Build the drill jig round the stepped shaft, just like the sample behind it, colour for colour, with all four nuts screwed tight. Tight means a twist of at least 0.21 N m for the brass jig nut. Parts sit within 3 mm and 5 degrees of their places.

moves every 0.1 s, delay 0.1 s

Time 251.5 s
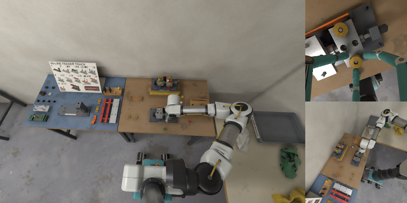C563 R538767351500600500571500429035t500476700i521512700m480512699e616661315

R499499499
hold
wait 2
Rt500503500i497499500m502499500
Rt500506500i495498500m504498500
Ri495497500m504498500
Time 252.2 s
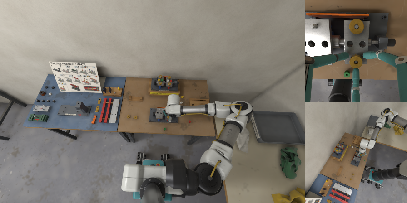C563 R538767351500600500585500447032t500478700i520511700m481511699e615660316

R499499499500501500500t500504500i496498500m504498500
Rt500506498i493496498m506496498
R499499499500502500500t500512496i485492494m514492495
R499499499500505500500t500515494i482489492m518490492
R499499499500510499500t500512496i484490494m516491494e502499499
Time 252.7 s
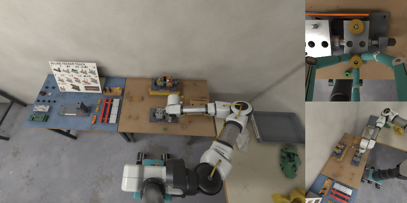C563 R538767351500600500584500445023t500483699i515509699m484509699e616661316

R499498498500524499500i485491494
R499498499500539500500t500514495i482490492m518489493
R499499499500554500500i481490492
R499499499501564500500i480491492e504510495
R499498499501570500500t500515495i479490492m518487492
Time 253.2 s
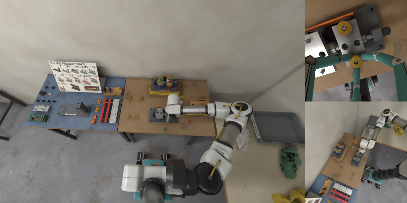C563 R538767350500600500547500412022t500483698i516508699m485510699e616663315

R499498499500572500500t500516495i478489491m519486492
R499498499500572500500
R499498499500572500500i477489491e504512494
R499499499500572500500i478489491
R499498499500572500500
